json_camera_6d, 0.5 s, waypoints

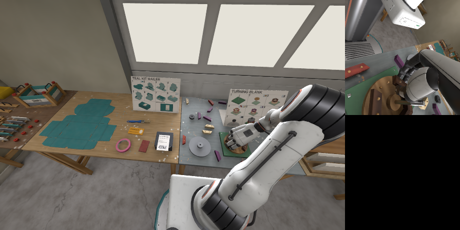R 410 201 794, -7 48 87, -92 31 -24, 17, tips 22 48 176, 33 87 178, 8 87 177, -14 60 79, -31 60 72. Base. Camera 799, 0 -65 -76
{"arm": {"position": [0.410, 0.201, 0.794], "rotation": [0.390, 0.819, -0.422, -0.919, 0.312, -0.243], "gripper": 0.017, "thumb": [0.022, 0.048, 0.176], "index": [0.033, 0.087, 0.178], "middle": [0.008, 0.087, 0.177], "ring": [-0.014, 0.060, 0.079], "little": [-0.031, 0.060, 0.072]}, "base": [0.000, 0.000, 0.000]}

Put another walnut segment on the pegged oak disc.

{"arm": {"position": [0.409, 0.205, 0.800], "rotation": [0.390, 0.818, -0.423, -0.919, 0.312, -0.242], "gripper": 0.002, "thumb": [0.023, 0.060, 0.173], "index": [0.032, 0.080, 0.176], "middle": [0.009, 0.082, 0.175], "ring": [-0.015, 0.060, 0.079], "little": [-0.030, 0.059, 0.072]}, "base": [0.000, 0.000, 0.000]}
